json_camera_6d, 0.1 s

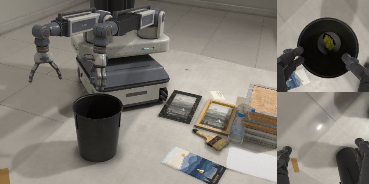R -477 -74 1637, -5 88 48, 92 -15 37, 126, tips 0 -75 146, 12 74 147, -12 74 147. L -196 -37 1466, -15 95 27, -48 -30 82, 79, tips 0 48 146, 12 -47 147, -12 -47 147. Camera 1062, 5 -88 -48
{"right": {"position": [-0.477, -0.074, 1.637], "rotation": [-0.398, -0.458, 0.795, 0.916, -0.149, 0.372], "gripper": 0.126, "thumb": [0.000, -0.075, 0.146], "index": [0.012, 0.074, 0.147], "middle": [-0.012, 0.074, 0.147]}, "left": {"position": [-0.196, -0.037, 1.466], "rotation": [-0.865, 0.006, -0.502, -0.480, -0.303, 0.823], "gripper": 0.079, "thumb": [0.000, 0.048, 0.146], "index": [0.012, -0.047, 0.147], "middle": [-0.012, -0.047, 0.147]}}

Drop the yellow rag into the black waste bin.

{"right": {"position": [-0.477, -0.074, 1.637], "rotation": [-0.397, -0.459, 0.795, 0.916, -0.149, 0.372], "gripper": 0.126, "thumb": [0.000, -0.075, 0.146], "index": [0.012, 0.074, 0.147], "middle": [-0.012, 0.074, 0.147]}, "left": {"position": [-0.193, -0.076, 1.445], "rotation": [-0.865, 0.007, -0.502, -0.480, -0.304, 0.823], "gripper": 0.080, "thumb": [0.000, 0.049, 0.146], "index": [0.012, -0.048, 0.147], "middle": [-0.012, -0.048, 0.147]}}
